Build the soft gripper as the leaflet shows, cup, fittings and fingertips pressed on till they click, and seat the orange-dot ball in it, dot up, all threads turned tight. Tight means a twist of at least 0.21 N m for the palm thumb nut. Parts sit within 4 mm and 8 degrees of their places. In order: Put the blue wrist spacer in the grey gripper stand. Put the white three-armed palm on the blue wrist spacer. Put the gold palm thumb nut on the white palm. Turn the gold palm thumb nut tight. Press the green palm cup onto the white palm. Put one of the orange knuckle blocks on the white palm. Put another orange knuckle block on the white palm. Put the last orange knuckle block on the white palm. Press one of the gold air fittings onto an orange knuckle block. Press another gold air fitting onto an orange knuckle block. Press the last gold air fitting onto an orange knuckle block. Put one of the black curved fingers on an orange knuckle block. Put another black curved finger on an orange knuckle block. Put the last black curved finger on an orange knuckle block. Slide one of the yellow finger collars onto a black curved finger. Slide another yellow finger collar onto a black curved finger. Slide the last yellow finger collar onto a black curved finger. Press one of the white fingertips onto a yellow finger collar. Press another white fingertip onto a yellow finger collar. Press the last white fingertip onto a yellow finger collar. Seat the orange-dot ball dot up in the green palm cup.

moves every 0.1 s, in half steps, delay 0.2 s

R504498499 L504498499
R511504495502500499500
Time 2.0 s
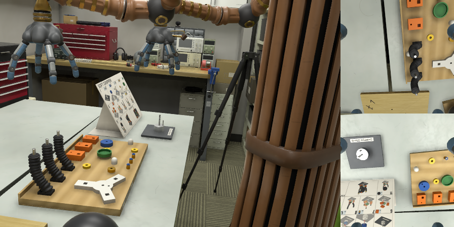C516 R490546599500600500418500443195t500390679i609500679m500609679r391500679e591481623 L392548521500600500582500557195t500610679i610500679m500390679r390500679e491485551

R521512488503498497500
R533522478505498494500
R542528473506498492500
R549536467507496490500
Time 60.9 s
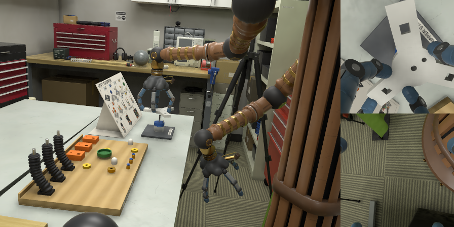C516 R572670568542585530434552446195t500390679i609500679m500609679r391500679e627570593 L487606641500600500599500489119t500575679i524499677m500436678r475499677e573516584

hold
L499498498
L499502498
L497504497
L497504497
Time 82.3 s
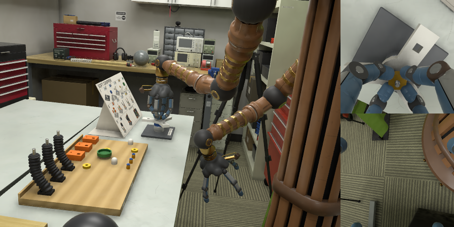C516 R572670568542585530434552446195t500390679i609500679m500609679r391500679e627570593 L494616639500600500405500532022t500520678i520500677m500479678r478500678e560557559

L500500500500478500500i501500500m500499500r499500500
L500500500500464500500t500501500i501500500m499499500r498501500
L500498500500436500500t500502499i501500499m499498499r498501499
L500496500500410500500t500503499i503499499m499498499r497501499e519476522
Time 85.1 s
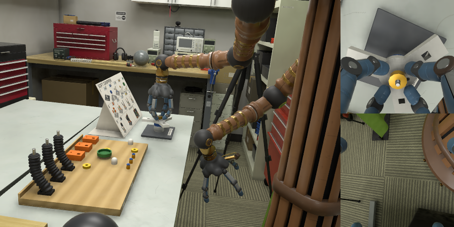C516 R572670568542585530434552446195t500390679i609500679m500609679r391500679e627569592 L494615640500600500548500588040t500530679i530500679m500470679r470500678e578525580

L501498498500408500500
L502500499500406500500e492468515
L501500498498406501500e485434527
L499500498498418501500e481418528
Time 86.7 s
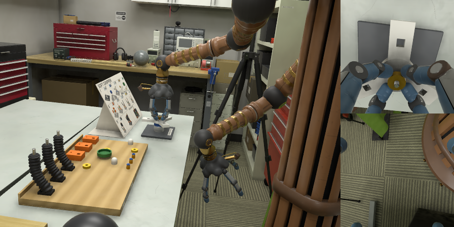C516 R572670568542585530434552446195t500390679i609500679m500609679r391500679e627570593 L494616640500600500429500570027t500522679i523500679m500475680r477500679e576506587

Lt500489494i484500491m500516490r517500491
L499496498500512500500e494518495
L499496498500552500500t500490494i484501491m500516491r517500491e503562480
L499496498500586500500t500489494i482502490m501519490r519500490e502602464
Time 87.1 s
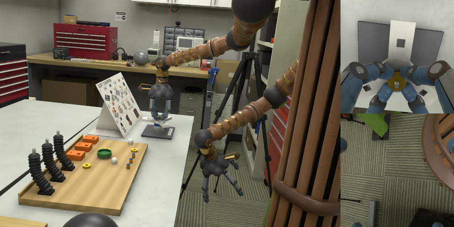C516 R572670568542585530434552446195t500390679i609500679m500609679r391500679e627570593 L494616640500600500430500571023t500520678i521499678m500477678r478500678e576506587

L499496498502598499500t500487493i480502488m502521488r522499488e495596462
L501496498502600499500t500484491i477502485m502525485r526499485
L501496498502598499500m503524485
L499496498500596500500i477502486
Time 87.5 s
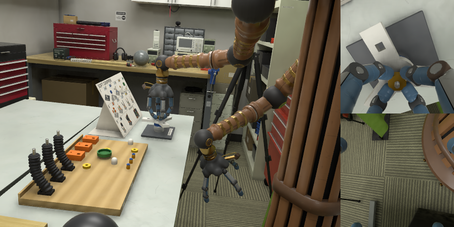C516 R572670568542586530434552446195t500390679i609500679m500609679r391500679e627570593 L494616640500600500485500599022t500520678i520499678m498478678r478501678e578523580

L499496496500596500500i478503486m503523486r525498485
L499496496500598500500e488518493
L499496496500598500500
L499494496500596500500
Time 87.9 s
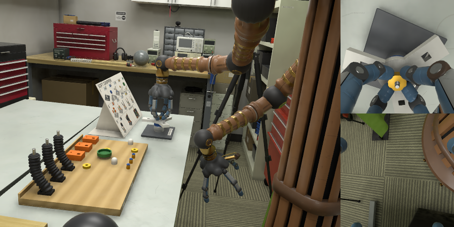C516 R573670568542586530434552446195t500390679i609500679m500609679r391500679e627570592 L494616640500600500557500582022t500520678i520499678m499478678r478501678e577530577

L497494497500596500500
L497496497502596499500e485520490
L497496497502596499500
L497494497501596502500
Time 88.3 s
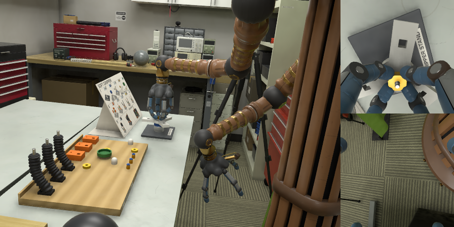C516 R573670568542586530434552446195t500390679i609500679m500609679r391500679e627570593 L494616640500600500595500531022t500520678i520500678m499478678r478501678e575536574

L497494497501592502500
L495494497500586500500i477503486m503523486r525497485e481516491
L496494499500584500500e485504498
L496494499502590499500
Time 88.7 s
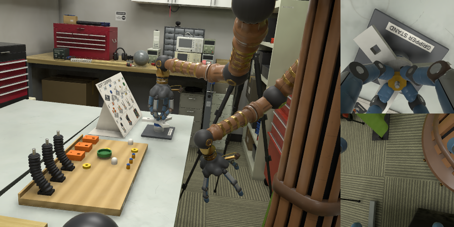C516 R572670568542586530434552446195t500390679i609500679m500609679r391500679e627570593 L495616640500600500591500459022t500520678i520500678m499478678r478501678e573542571

L496494499502598499500e481516491
L496494499501602502500
L496494499501602502500
L498494499502600499500t499483490m501522487r523497486e477518486
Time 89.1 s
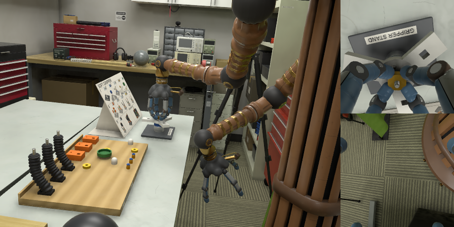C516 R572670568542586530434552446195t500390679i609500679m500609679r391500679e627570593 L494616639501600500543500410022t500520678i520500678m500479678r479500678e571545568

L498494501502600499500
L498494501502602499500
L498494501502602501500e475518486
L498494501502602501500
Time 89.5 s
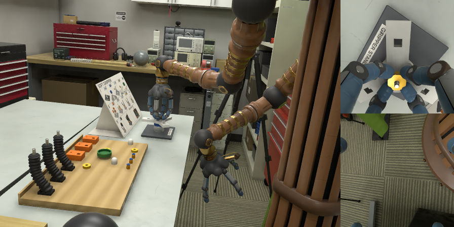C516 R572670568542585530434552446195t500390679i609500679m500609679r391500679e627570593 L494616639500600499458499409022t500520678i521501678m501478678r479500678e567550565

L498494501502602499500
L498494501502602499500m500523486r523499486e474512491
L500494500502600499500
L500494500502600499500
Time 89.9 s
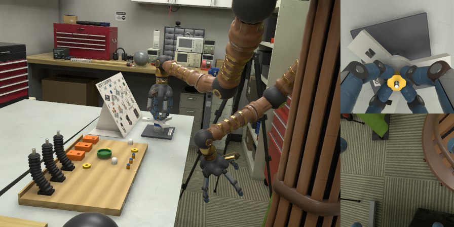C516 R572670568542585530434552446195t500390679i609500679m500609679r391500679e627570592 L494617640500600500406500466022t500520678i521500678m501478678r479499678e562555560

L499494498500592500500e474508491
L499494498500554500500
L499494498502516499500
hold
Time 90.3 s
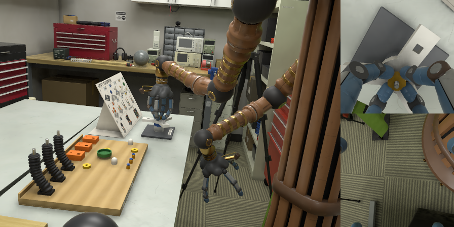C516 R572670568542585530434552446195t500390679i609500679m500609679r391500679e627570593 L494617640500600499406500535022t500520678i521500678m500478678r479500678e557558557

hold
L500494500500496500500t500488494i483501491m500517491r517500491
L500494500500490500500t500497499i495500498m500505498r505500498
L499492498500478500500t500501500i501500500m500499500r499500500
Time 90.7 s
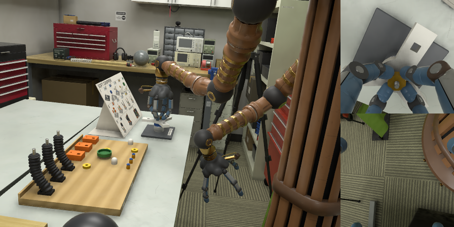C516 R572670568542585530434552446195t500390679i609500679m500609679r391500679e627570593 L494617640500600500407500537022t500520678i520500678m500478678r479500678e557559557

L499494498500464500500t500501500
L502494499501436502500t500502499i501500499m500499499r499501499
L502494499501408502500t500502499i502500499m499499499r499501499e521480521
L502494499500398500500t500506500i506500500m499496499r495501500
